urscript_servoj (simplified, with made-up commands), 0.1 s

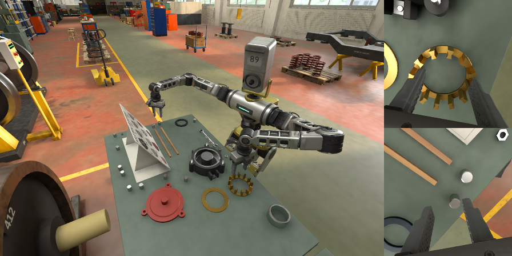R joints 123 72 -123 80 -80 90 -33, 435 -493 104, 0 1 -100, 62 -78 0, 40. L joints 124 52 -121 122 -74 77 -41, 367 205 93, 0 0 -100, -97 23 0, 60. Torso joints 355. Base. Camera 931 532 774, -51 -64 -58, -78 62 0
right: servoj([2.1483, 1.2616, -2.1500, 1.3989, -1.3939, 1.5707, -0.5817])
right: rq_move(163)
left: servoj([2.1640, 0.9078, -2.1105, 2.1231, -1.2917, 1.3463, -0.7155])
left: rq_move(117)
set_torso([0.355])
set_base([0.000, 0.000, 0.0000])

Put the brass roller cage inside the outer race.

right: servoj([2.1107, 1.2580, -2.1553, 1.3484, -1.4037, 1.5414, -0.5944])
set_base([0.000, 0.000, 0.0001])
